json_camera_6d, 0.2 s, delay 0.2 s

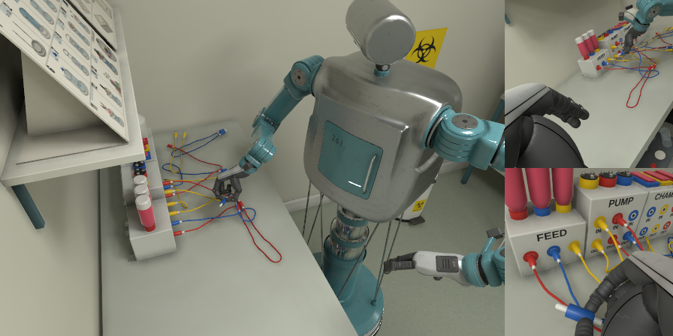R -92 115 1208, -14 98 13, -87 -18 46, 2, tips 18 34 106, 18 57 108, 7 45 63. L 375 242 846, -8 47 88, 98 21 -2, 96, tips 15 12 123, 21 -106 124, 4 -106 125. Base. Camera 978, 0 -77 -64
{"right": {"position": [-0.092, 0.115, 1.208], "rotation": [-0.479, 0.048, -0.877, -0.868, -0.180, 0.464], "gripper": 0.002, "thumb": [0.018, 0.034, 0.106], "index": [0.018, 0.057, 0.108], "middle": [0.007, 0.045, 0.063]}, "left": {"position": [0.375, 0.242, 0.846], "rotation": [0.191, -0.855, 0.482, 0.978, 0.208, -0.019], "gripper": 0.096, "thumb": [0.015, 0.012, 0.123], "index": [0.021, -0.106, 0.124], "middle": [0.004, -0.106, 0.125]}, "base": [0.000, 0.000, 0.000]}

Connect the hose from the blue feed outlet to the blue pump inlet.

{"right": {"position": [-0.169, 0.058, 1.277], "rotation": [-0.698, -0.085, -0.711, -0.664, -0.296, 0.687], "gripper": 0.000, "thumb": [0.019, 0.044, 0.101], "index": [0.021, 0.048, 0.103], "middle": [0.007, 0.045, 0.062]}, "left": {"position": [0.375, 0.242, 0.846], "rotation": [0.191, -0.855, 0.482, 0.978, 0.208, -0.019], "gripper": 0.096, "thumb": [0.015, 0.012, 0.123], "index": [0.021, -0.106, 0.124], "middle": [0.004, -0.106, 0.125]}, "base": [0.000, 0.000, 0.000]}
